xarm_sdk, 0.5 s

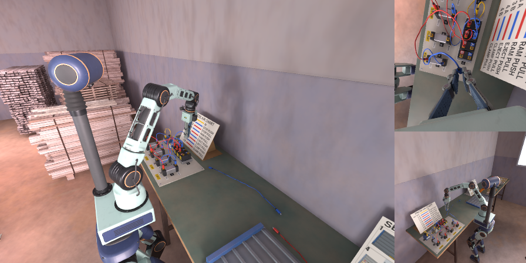R 480 314 253, -9 16 -98, 87 49 0, 12. Base. Camera -15 -695 818, 45 78 -43, 86 -50 -2
arm.set_servo_cartesian([479.5, 313.7, 253.4, -179.9, -10.3, 119.1])
arm.set_gripper_position(76)
base.move(0.0, 0.0, 0.0)

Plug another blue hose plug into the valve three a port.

arm.set_servo_cartesian([506.6, 397.7, 206.2, -179.8, -27.3, 127.2])
arm.set_gripper_position(2)
base.move(-0.1, -0.2, 0.0)
